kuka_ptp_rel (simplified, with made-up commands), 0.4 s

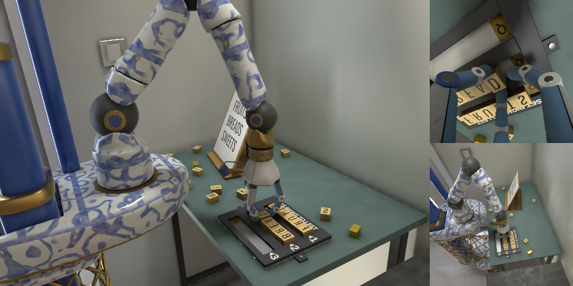R joints 11 33 -22 130 26 24 -83, 343 -178 35, -6 -1 -100, 87 49 -5, 29, tips 0 -24 146, 16 9 145, -22 13 147. Torso joints 530. Base. Camera -68 -804 523, 40 84 -36, 89 -46 -8

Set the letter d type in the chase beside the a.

PTP_REL {A1 5.05, A2 -1.16, A3 4.22, A4 2.33, A5 2.96, A6 -4.38, A7 -4.60}
GRIP(14.0)
